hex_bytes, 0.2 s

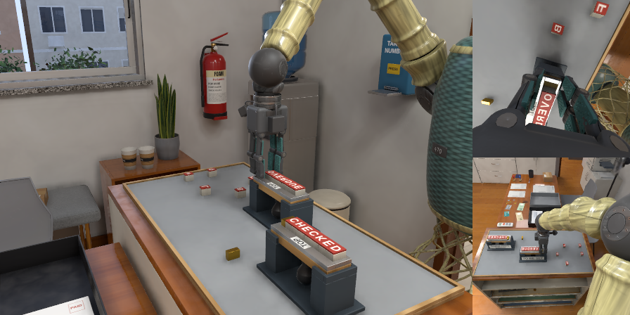R 69 322 931, 0 100 0, 88 0 47, 37. Camera 445, 0 31 95, 100 1 0

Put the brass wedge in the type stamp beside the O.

7B87A9744800800800ABC
